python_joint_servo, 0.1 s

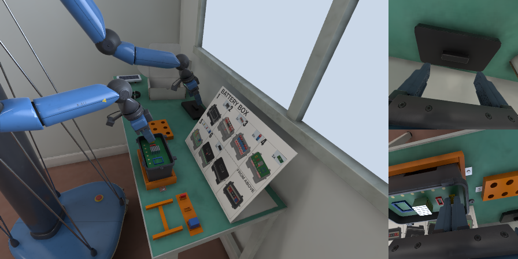R joints -36 -6 98 -7 -71 19, 421 0 110, 37 13 -92, -31 95 1, 6. L joints 16 21 59 -3 -56 7, 622 376 86, 39 15 -91, -36 93 0, 86. Torso joints 789. Base. Camera 505 -624 621, 10 80 -60, 99 -6 8
right.servo_j([-0.627, -0.098, 1.712, -0.122, -1.234, 0.332])
right.gripper.move(0.006)
left.servo_j([0.271, 0.375, 1.026, -0.052, -0.974, 0.121])
left.gripper.move(0.086)
torso.move(0.789)
base.move(0.000, 0.000, 0.000)

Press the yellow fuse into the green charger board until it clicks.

right.servo_j([-0.632, -0.100, 1.710, -0.132, -1.230, 0.339])
right.gripper.move(0.000)
left.servo_j([0.271, 0.371, 1.031, -0.052, -0.975, 0.121])
